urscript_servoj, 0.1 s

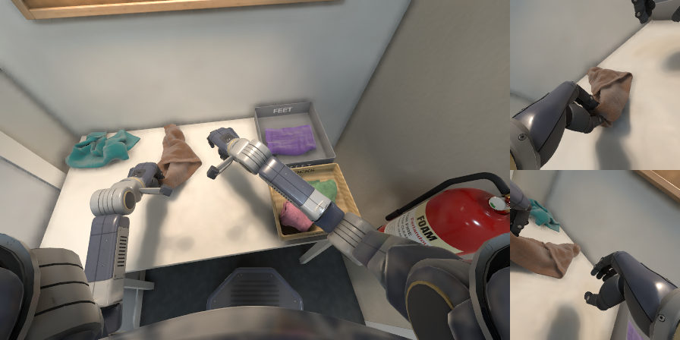R joints 2 30 -52 83 8 -44 19, 533 127 941, 29 23 -93, 73 57 37, 36, tips 15 21 124, 21 72 125, 4 73 125, -13 73 122, -28 74 109. L joints -51 -20 63 110 19 -52 -1, 439 324 889, 19 3 -98, -97 -12 -19, 1, tips 17 -35 125, 23 -51 126, 4 -51 126, -13 -47 122, -28 -49 109. Torso joints 661. Base. Head 0 58. Camera 102 2 1507, 53 0 -85, 0 -100 0
servoj([0.0337, 0.5289, -0.9125, 1.4401, 0.1337, -0.7677, 0.3329]) # right
rq_move(159) # right
set_thumb([0.015, 0.021, 0.124]) # right
set_index([0.021, 0.072, 0.125]) # right
set_middle([0.004, 0.073, 0.125]) # right
set_ring([-0.013, 0.073, 0.122]) # right
set_little([-0.028, 0.074, 0.109]) # right
servoj([-0.8884, -0.3544, 1.1026, 1.9126, 0.3248, -0.8999, -0.0150]) # left
rq_move(252) # left
set_thumb([0.017, -0.035, 0.125]) # left
set_index([0.023, -0.051, 0.126]) # left
set_middle([0.004, -0.051, 0.126]) # left
set_ring([-0.013, -0.047, 0.122]) # left
set_little([-0.028, -0.049, 0.109]) # left
set_torso([0.661])
set_base([0.000, 0.000, 0.0000])
set_head([-0.0012, 1.0122])

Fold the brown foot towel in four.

servoj([0.0333, 0.5282, -0.9125, 1.4392, 0.1322, -0.7668, 0.3334]) # right
set_ring([-0.012, 0.073, 0.122]) # right
set_little([-0.028, 0.075, 0.109]) # right
servoj([-0.8468, -0.4908, 1.0194, 1.9518, 0.4657, -0.8254, -0.0611]) # left
rq_move(255) # left
set_thumb([0.016, -0.055, 0.117]) # left
set_index([0.020, -0.039, 0.121]) # left
set_middle([0.004, -0.046, 0.123]) # left
set_little([-0.028, -0.050, 0.109]) # left
set_base([0.000, 0.000, -0.0002])
